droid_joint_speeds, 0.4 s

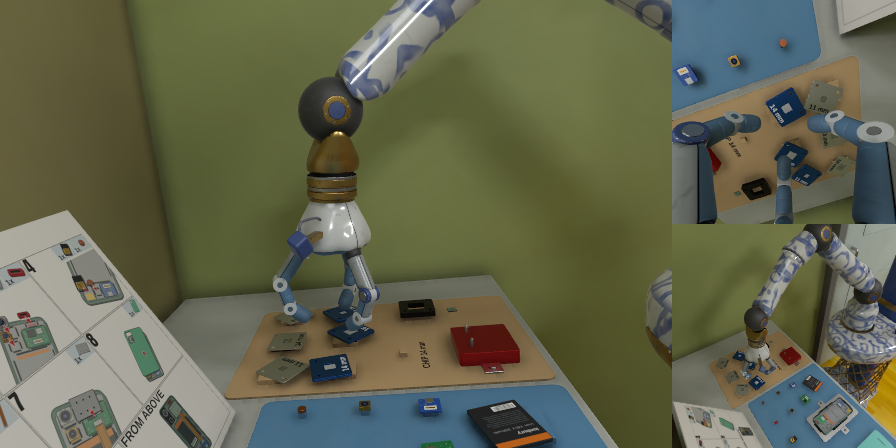R joints 21 43 32 94 -29 46 64, 585 14 881, 9 1 -100, 75 -65 7, 57, tips 0 -37 138, 32 18 138, -32 18 138. Torso joints 522. Camera 442 579 1126, 22 -95 -21, -97 -20 -11

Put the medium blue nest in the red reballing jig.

[-0.12, 0.29, -0.08, -0.28, 0.01, 0.17, -0.04, 0.59, 0.000, 0.000, 0.000, 0.000, 0.000, 0.000, 0.000, 0.000, 0.000, 0.000]
